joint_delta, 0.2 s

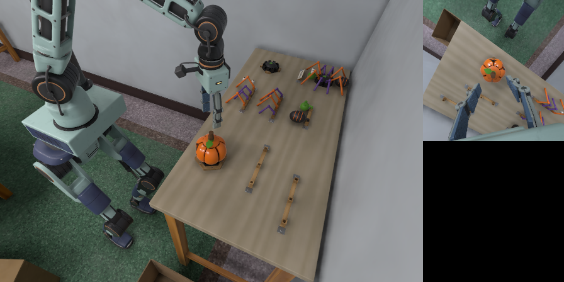R joints -31 19 -16 98 7 63 143, 483 147 1035, 0 1 -100, -76 65 1, 70. Torso joints 336. Base. Camera 720 -367 1569, -27 59 -76, 90 43 1

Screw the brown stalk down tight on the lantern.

done
